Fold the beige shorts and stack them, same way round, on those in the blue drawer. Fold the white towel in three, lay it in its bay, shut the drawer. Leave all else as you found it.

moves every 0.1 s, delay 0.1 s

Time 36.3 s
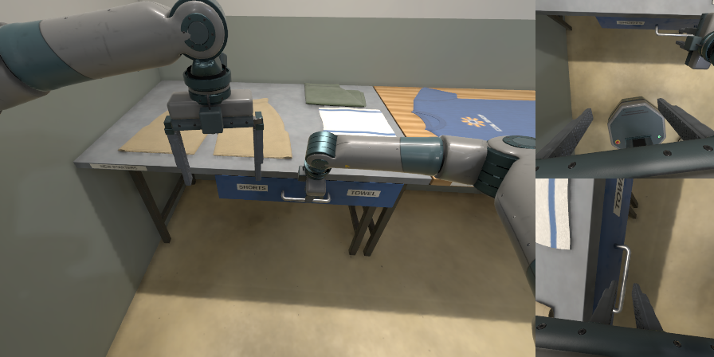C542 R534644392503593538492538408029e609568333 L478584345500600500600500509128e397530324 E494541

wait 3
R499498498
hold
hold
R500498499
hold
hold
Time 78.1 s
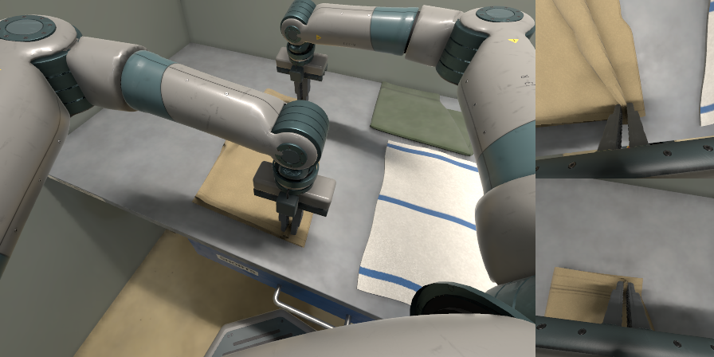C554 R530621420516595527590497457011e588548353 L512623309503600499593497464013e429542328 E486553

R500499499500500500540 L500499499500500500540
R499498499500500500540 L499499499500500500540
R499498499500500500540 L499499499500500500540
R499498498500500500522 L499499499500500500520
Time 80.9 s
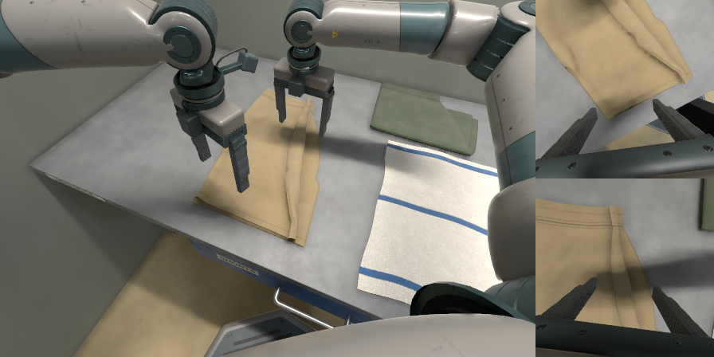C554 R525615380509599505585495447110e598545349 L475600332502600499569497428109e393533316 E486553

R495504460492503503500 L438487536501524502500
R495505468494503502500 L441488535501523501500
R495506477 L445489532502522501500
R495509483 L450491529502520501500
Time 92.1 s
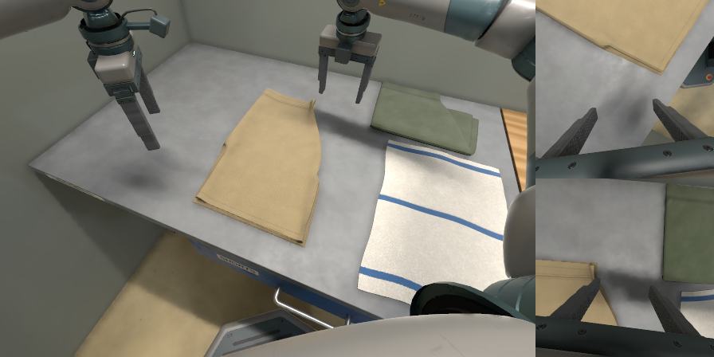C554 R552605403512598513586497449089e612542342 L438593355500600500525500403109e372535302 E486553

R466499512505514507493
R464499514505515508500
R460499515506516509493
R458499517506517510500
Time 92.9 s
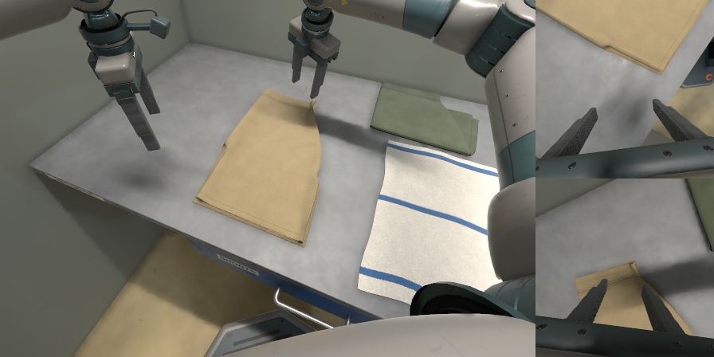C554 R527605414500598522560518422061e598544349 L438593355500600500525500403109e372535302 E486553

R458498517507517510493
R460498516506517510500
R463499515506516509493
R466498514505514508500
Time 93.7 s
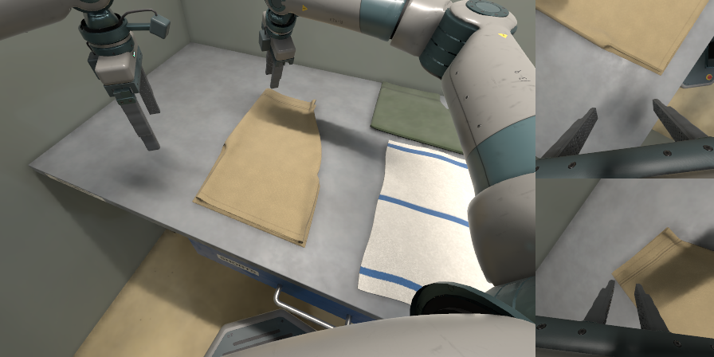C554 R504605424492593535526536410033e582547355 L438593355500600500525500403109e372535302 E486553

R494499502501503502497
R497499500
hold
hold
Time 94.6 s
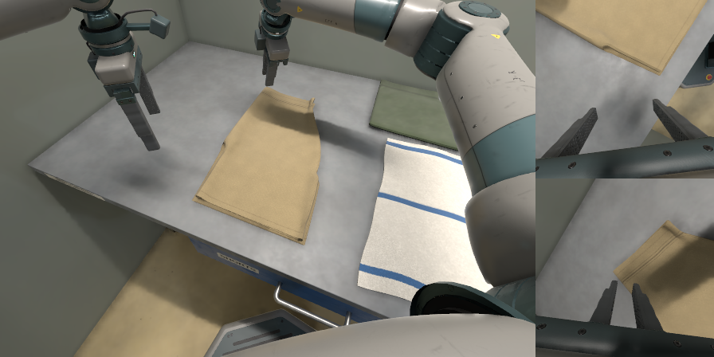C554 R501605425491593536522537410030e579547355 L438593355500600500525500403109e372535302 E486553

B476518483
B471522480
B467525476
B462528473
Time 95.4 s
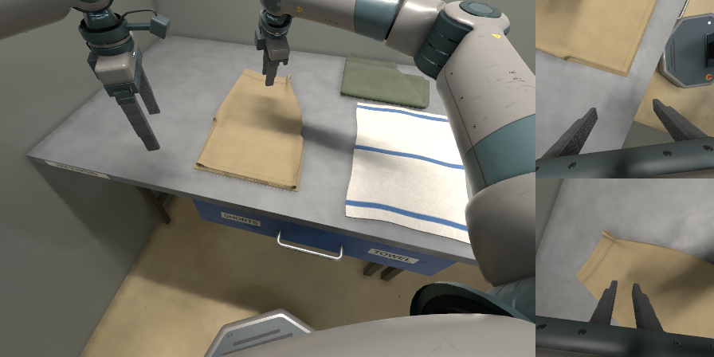C554 R501605425491593536522537410030e579547359 L438593355500600500525500403109e372535303 E486553

B446542462
B444543460
B443545459
B443546459
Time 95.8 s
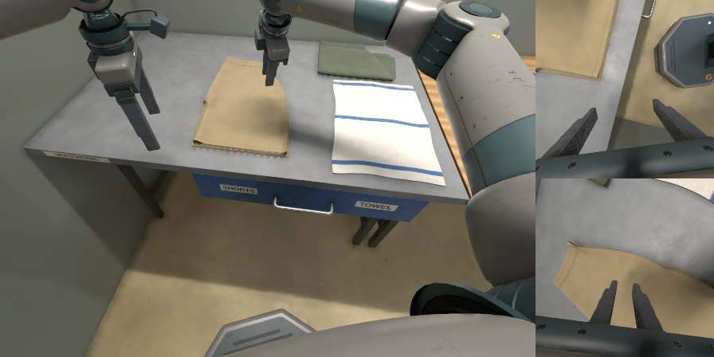C554 R501605425491593536522537410030e579547360 L438593355500600500525500403109e372535304 E486553

B442546458
B442546458
B442545459
B444544459
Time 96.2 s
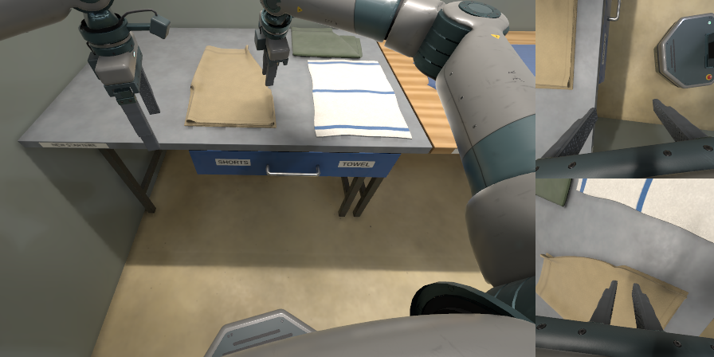C554 R501605425491593536522537410030e579547360 L438593355500600500525500403109e372535304 E486553

B445543460
B447542462
B450539464
B453537466
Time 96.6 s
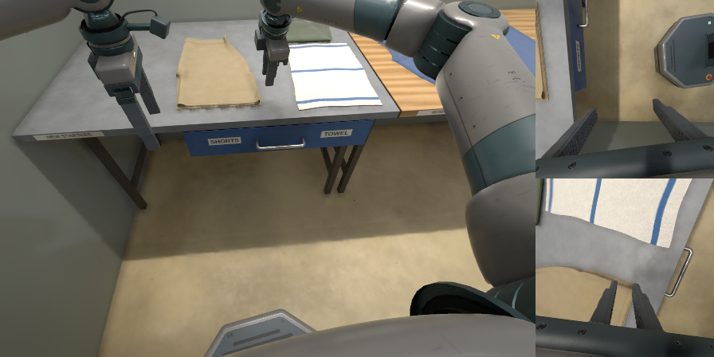C554 R501605425491593536522537410030e579547360 L438593355500600500525500403109e372535304 E486553

B456534469
B460531471
B464527474
B468524478
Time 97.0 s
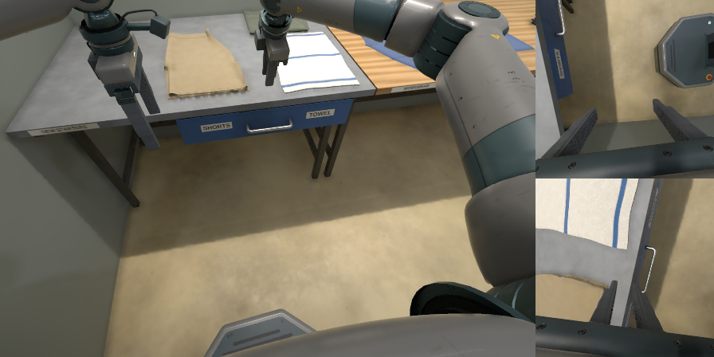C554 R501604426491593536522537410030e579547359 L438593355500600500525500403109e372535304 E486553

B473520481
B478517484
B483513488
B489508492
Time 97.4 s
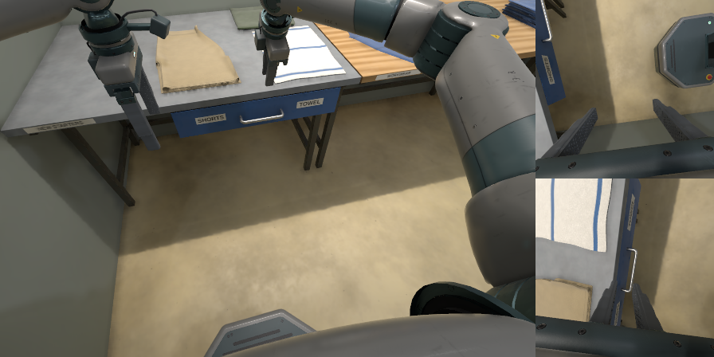C554 R501605426491593536522537410030e579547357 L438593355500600500525500403109e372535303 E486553

B495504496
hold
hold
hold
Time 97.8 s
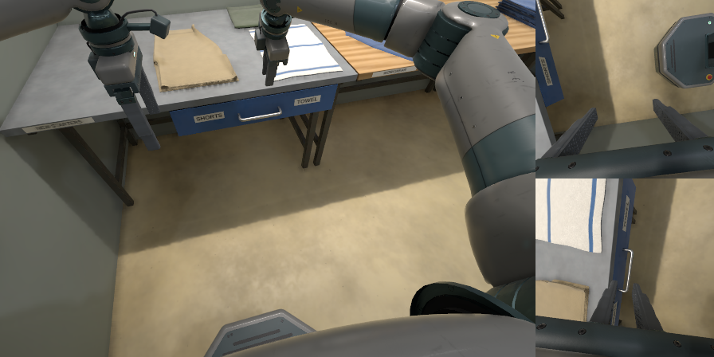C554 R501605425491593536522537410030e579547355 L438593355500600500525500403109e372535302 E486553

hold
hold
hold
hold
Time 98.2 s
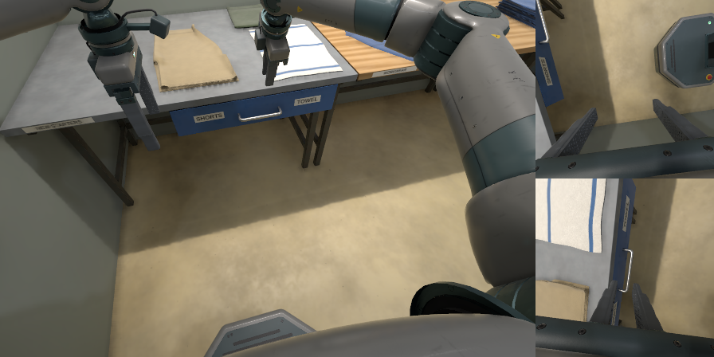C554 R501605425491593536522537410030e580547355 L438593355500600500525500403109e372535302 E486553

E501497
E511482
E524463
E531452
E526460
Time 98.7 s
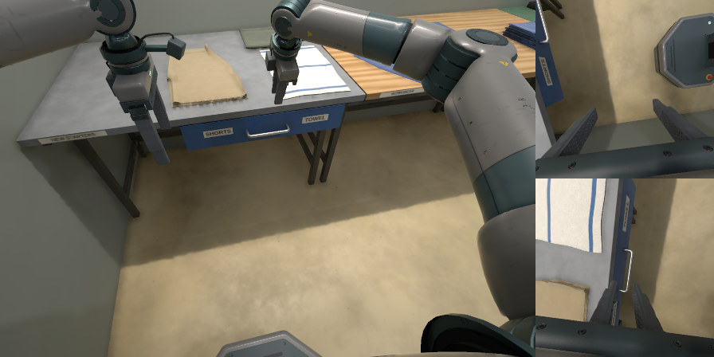C549 R512606424493593536517537409030e586549349 L445594357500600500519500402109e376537308 E489548

hold
hold
hold
hold
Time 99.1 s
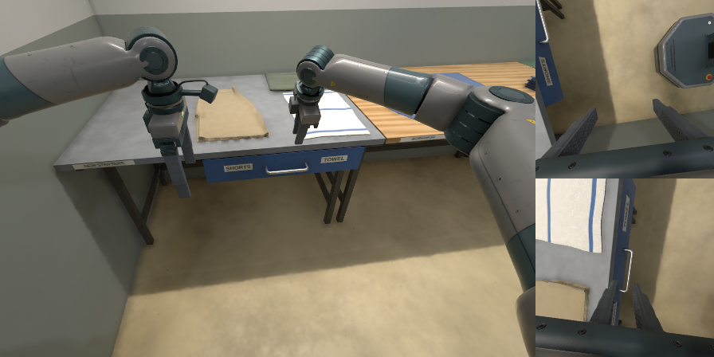C542 R526608421495593537510537408030e594551342 L454596360500600500512500401109e382539315 E493541

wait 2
R500502500
R499506501
R499513502
R498520504
R497527506
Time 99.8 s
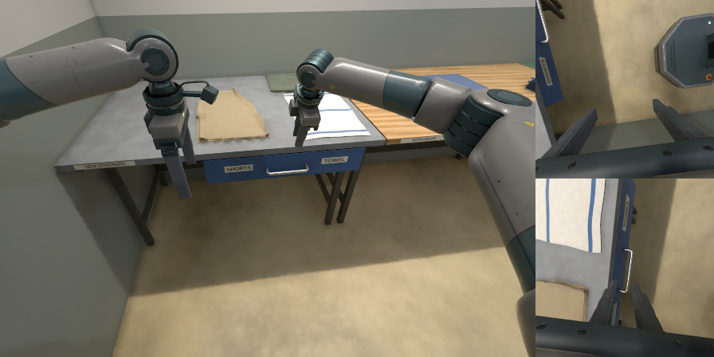C542 R526610422495593537510537408030e594552342 L454596360500600500512500401109e382539316 E493541

R497532508500499500500
R496537509
R496540509501499500500
R495542509
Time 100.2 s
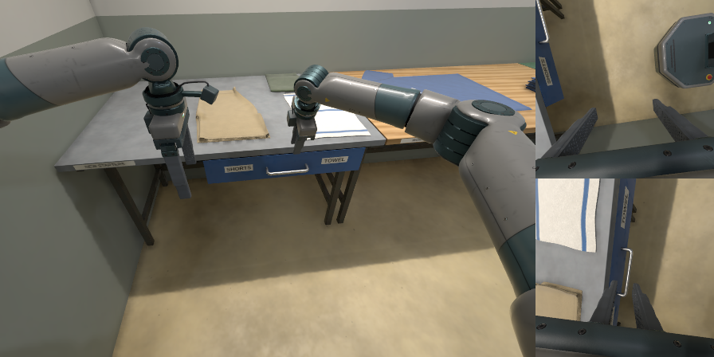C542 R525620424495593536511537408030e592557343 L454596360500600500512500401109e382539316 E493541

R496542510501499500500
R496541510
R496538509
R497534508
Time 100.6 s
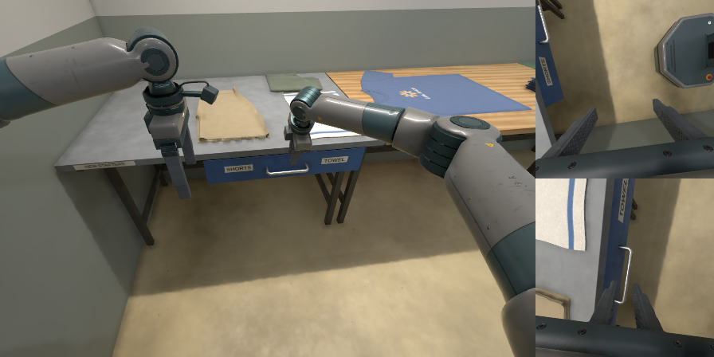C542 R523635428495593537512537408030e588565343 L454596360500600500512500401109e382539316 E493541

R498529506
R498521505
R499515503
R499508501
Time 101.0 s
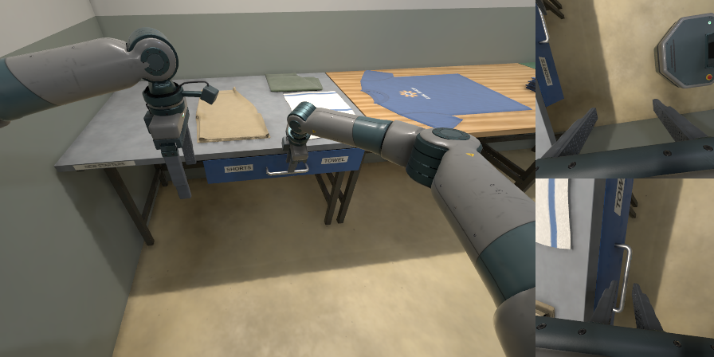C542 R522645430495593537512537408030e584571344 L454596360500600500512500401109e382539316 E493541

hold
hold
hold
R500501500
R500504501
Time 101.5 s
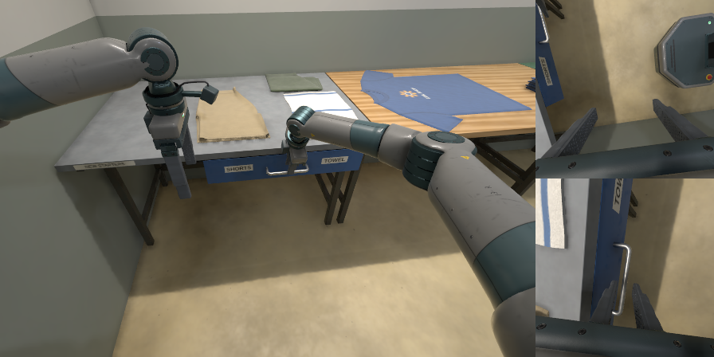C542 R522647431495593537512537408030e583572344 L454596360500600500512500401109e382539316 E493541

R499508503
R499511504
R499515506
R499517506
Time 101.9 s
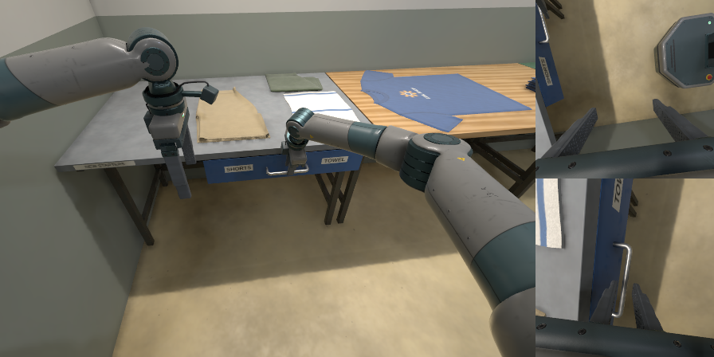C542 R522650432495593537512537408030e581573344 L454596360500600500512500401109e382539316 E493541

R500517506
R499515506
R499512505
R500509503
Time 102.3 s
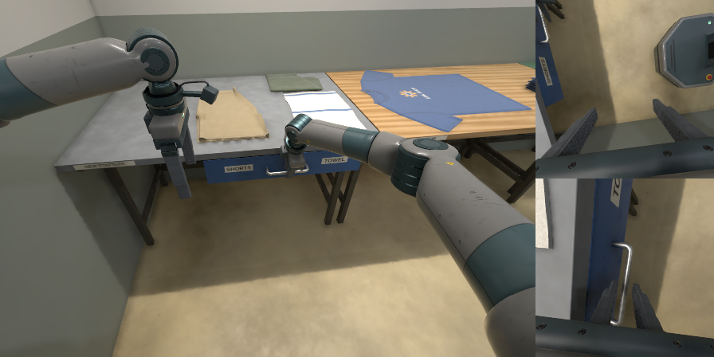C542 R521656434495593537512537408030e577577344 L454597360500600500512500401109e382539316 E493541

hold
hold
hold
R500499499
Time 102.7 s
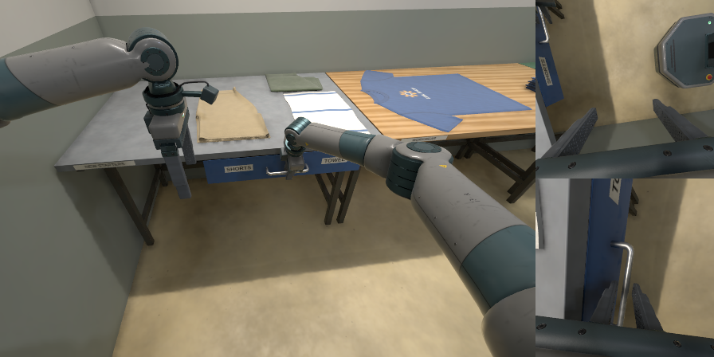C542 R521658436495593537512537408030e576578344 L454596360500600500512500401109e382539316 E493541

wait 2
R500499499500499500496
hold
R500498499500500500496
hold
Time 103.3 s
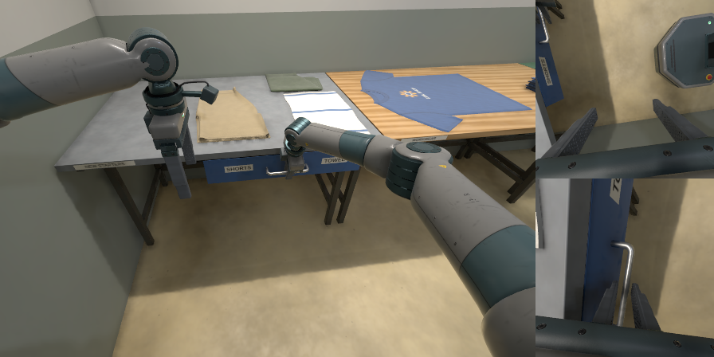C542 R521658436495593537513537408022e576578344 L454596360500600500512500401109e382539316 E493541

R500498499500500500496
hold
R501499499500500500496
hold
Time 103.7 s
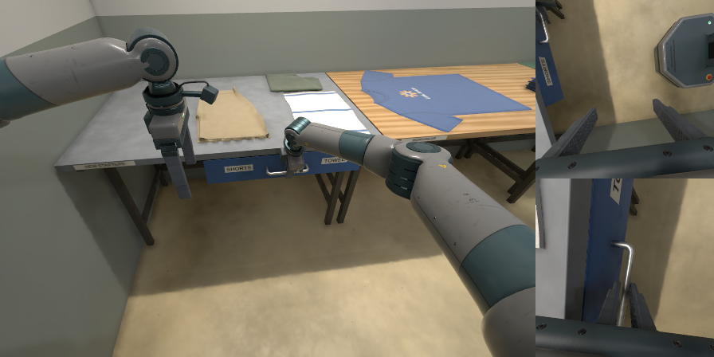C542 R521658436495593537512537408014e576578344 L454596360500600500512500401109e382539316 E493541

R500499499500500500496
hold
R500499499501500500497
hold
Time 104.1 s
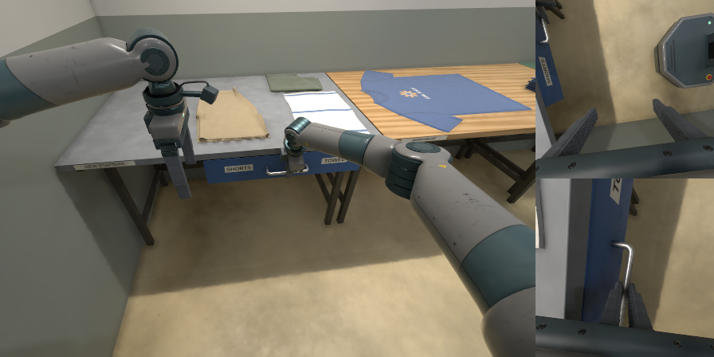C542 R521658436495593537513537408012e575578344 L454596360500600500512500401109e382539316 E493541

R500499499500500500497
hold
hold
hold
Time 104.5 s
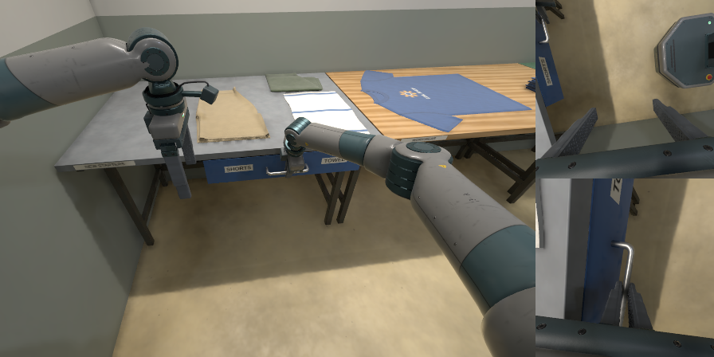C542 R521658436495593537513537408012e576578344 L454596360500600500512500401109e382539316 E493541

R501499497
R501499494
R502499490
R502499484
R503499479
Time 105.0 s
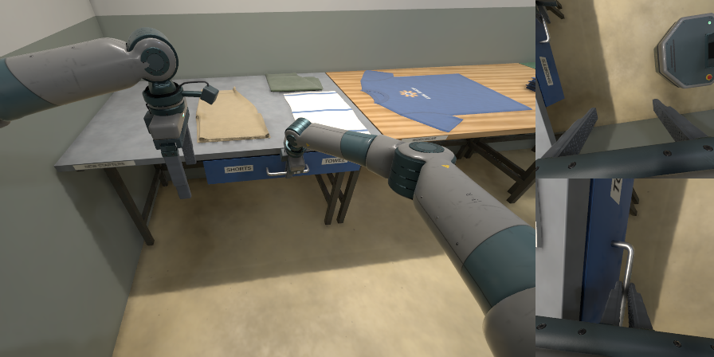C542 R522658434495593537513537408012e577578343 L454597359500600500512500401109e382539315 E493541

R504499475
R504499470
R505499467
R505499463
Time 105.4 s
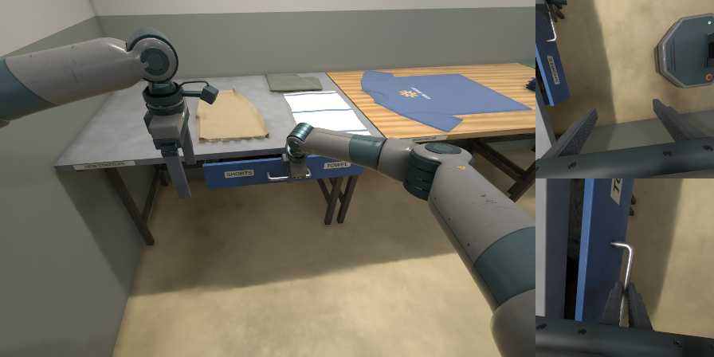C542 R523658426495593537513538408012e584578342 L454597359500600500512500401109e382539315 E493541

R505499461
R506499458
R506499456
R506499455
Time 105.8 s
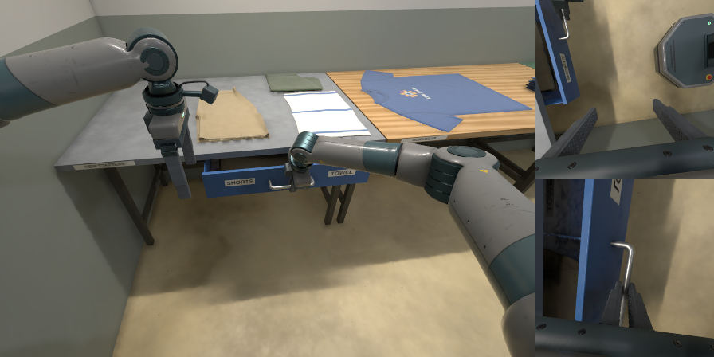C542 R524658414495593538513538408012e594578339 L454597359500600500512500401109e382539315 E493541

R507499453
R507499452
R507499451e522500490
R507499452e520501490
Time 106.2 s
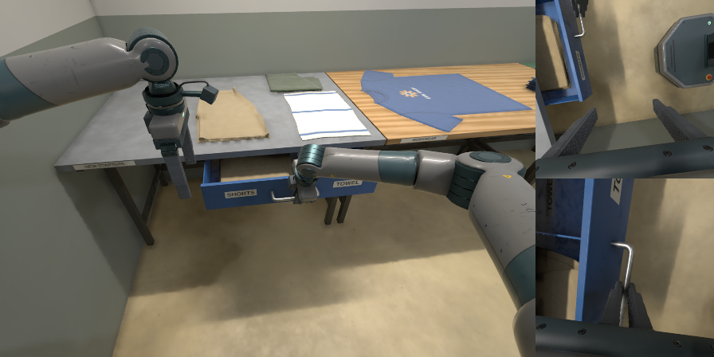C542 R526658399495592538513538408012e603578335 L454597359500600500512500401109e382539315 E493541

R507499452e519501490
R507499453e518502490
R507499454
R506499456
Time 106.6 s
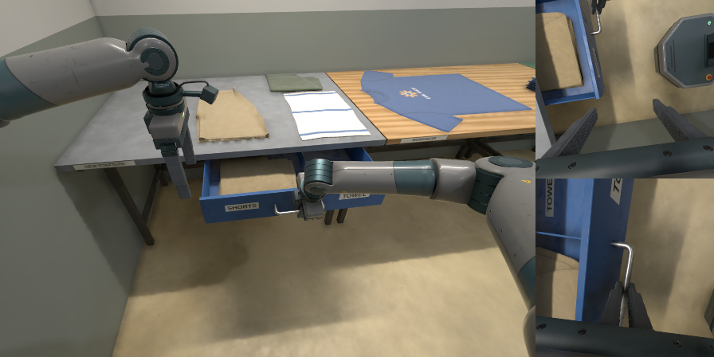C542 R528658383495593538513538408012e610578332 L454596360500600500512500401109e382539315 E493541

R506499458
R506499461
R505499463
R505499466
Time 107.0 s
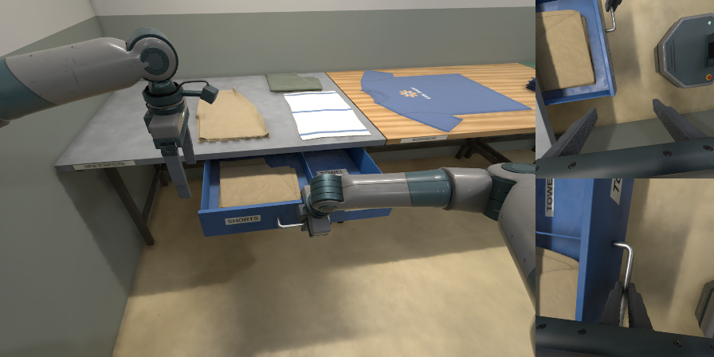C542 R530658370495593538513538408012e615579329 L454596360500600500512500401109e382539316 E493541

R505499470
R504499474
R503499479
R503499484
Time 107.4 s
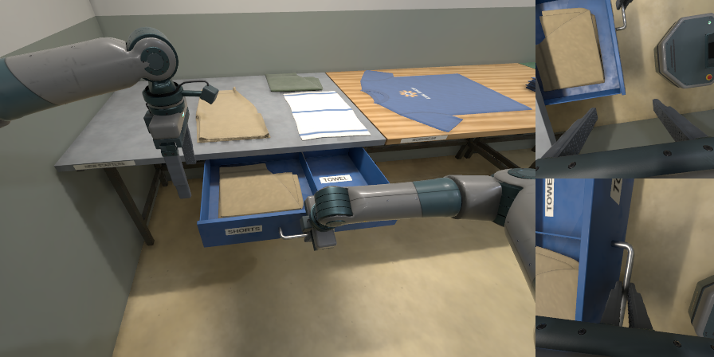C542 R531658361495593537513538408012e618581326 L454596360500600500512500401109e382539316 E493541

R502499489e501499499
R501499493e500498500
R501499496e500499500
Re500500500
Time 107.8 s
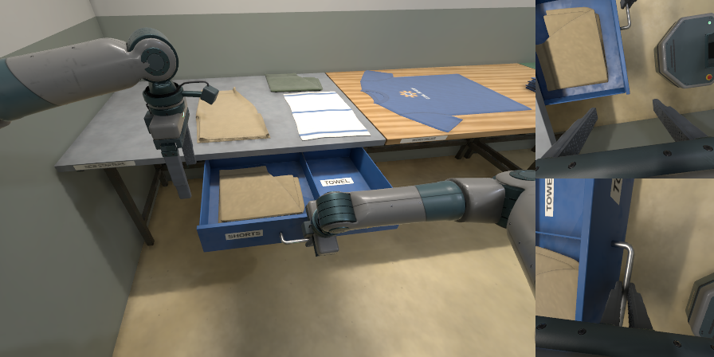C542 R532658358495593537513538408012e619581326 L454597360500600500512500401109e382539316 E493541

R501499498500501500500
hold
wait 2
R501499496
R501499493
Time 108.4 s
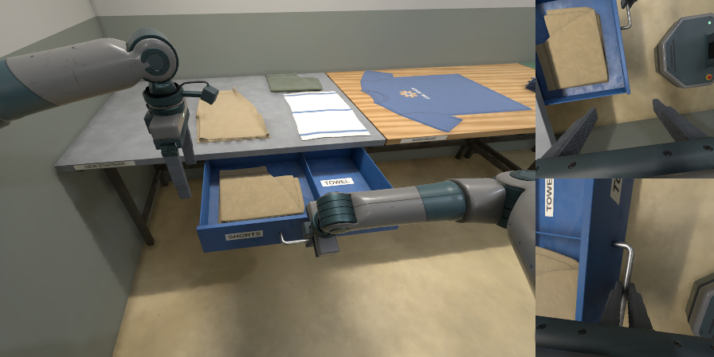C542 R532658358495593537513538408012e619581326 L454597360500600500512500401109e382539316 E493541

R502499491
R502499490
hold
hold
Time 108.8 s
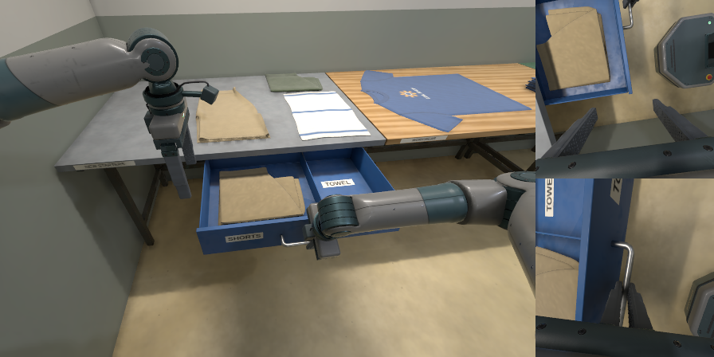C542 R532658355495593537513538408012e619582325 L454597360500600500512500401109e382539316 E493541

hold
hold
R501499496
R501499493
R502499490
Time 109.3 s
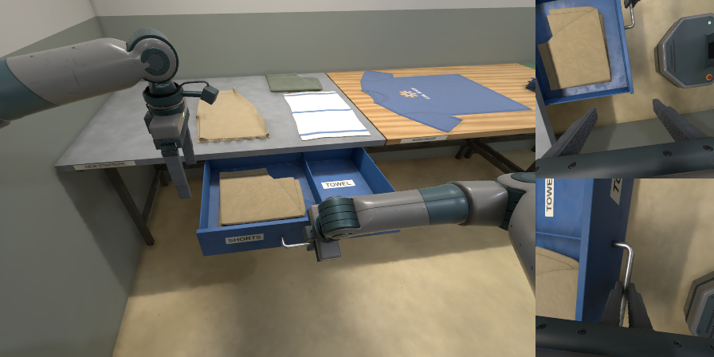C542 R532658354495593537513538408012e619582325 L454597360500600500512500401109e382539316 E493541

R502499490
hold
R501499495
hold
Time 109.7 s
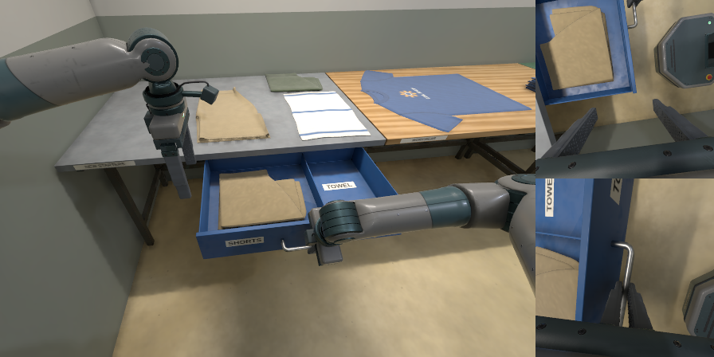C542 R533658352495593537513538408012e620583325 L454597360500600500512500401109e382539316 E493541

hold
hold
R501499496
R501499493
R502499490
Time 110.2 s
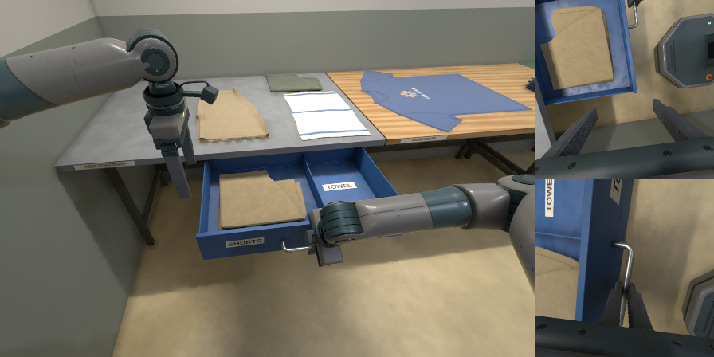C542 R533658351495593537513538408012e620583324 L454597360500600500512500401109e382539316 E493541

R502499490
R501499492
hold
hold
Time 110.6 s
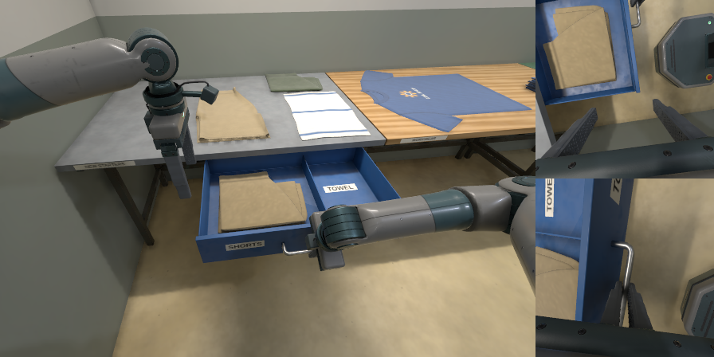C542 R533658349495593538513538408012e620583324 L454597360500600500512500401109e382539316 E493541

hold
R501499496
R501499493
R502499490
R502499490e501498500
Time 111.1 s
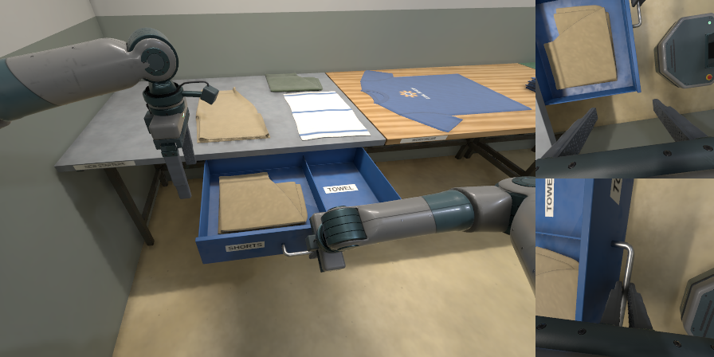C542 R533658348495593537513538408012e620584324 L454597360500600500512500401109e382539316 E493541

R502499492
hold
hold
hold
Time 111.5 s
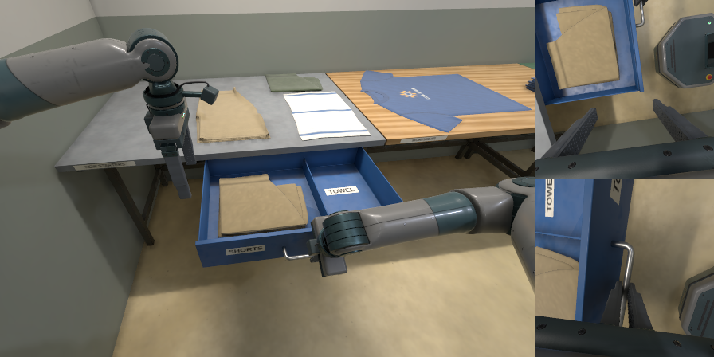C542 R534659345495593538513538408012e621584324 L454597360500600500512500401109e382539316 E493541

R500499499500500500516
hold
hold
hold
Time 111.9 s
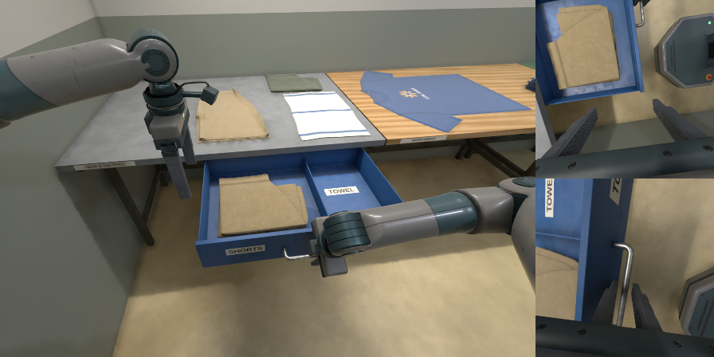C542 R534658345495593538513538408028e621583324 L454597360500600500512500401109e382539316 E493541

hold
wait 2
R500497498 L500499499500500500493
R501494496 L500499500
R501489493 L500500502500500500493
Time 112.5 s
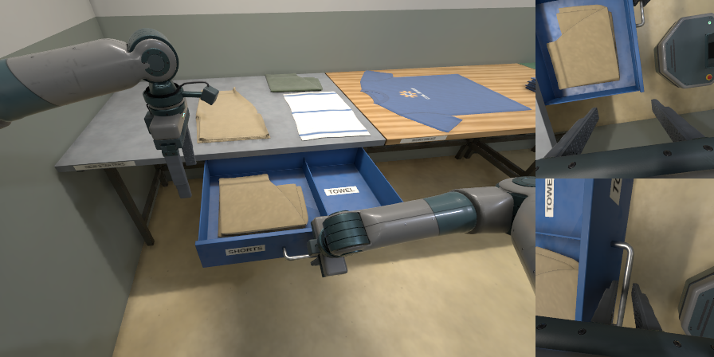C542 R533658345495593537513538408028e621583324 L454597360500600500512500401102e382539316 E493541

R501484491 L500501504
R501480489 L500501506500500500493
R502477489 L500501508
R501475490 L499502510500500500493
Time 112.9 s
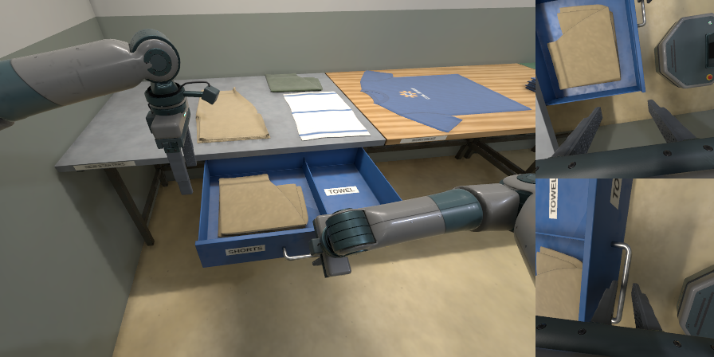C542 R534653342495593538513538408028e621582324 L454597362500600500512500401090e382539316 E493541

R501473493 L499502511
R499472496499500500500 L499503513501500500493
R497470500498500500500 L500503514
R494467504496501499500 L500504515501500500495
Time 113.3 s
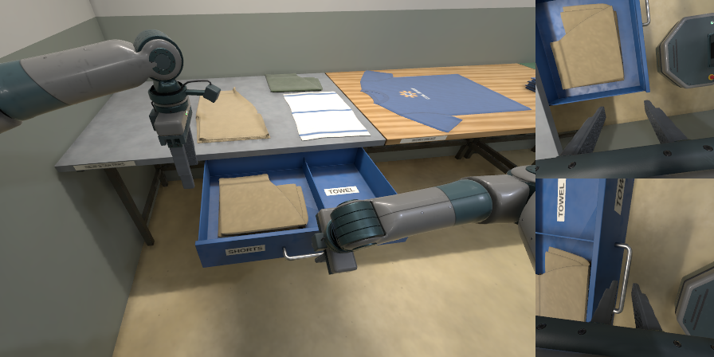C542 R534645340495593537513538408028e621578325 L454598366500600500512500401076e384540318 E493541

R491464507495501499500e491473513 L500504516
R489462510494501499500e487470514 L500504517500500500500
R487461511493500499500e485467514 L500504518
R485462513492500499500e483470514 L500504518
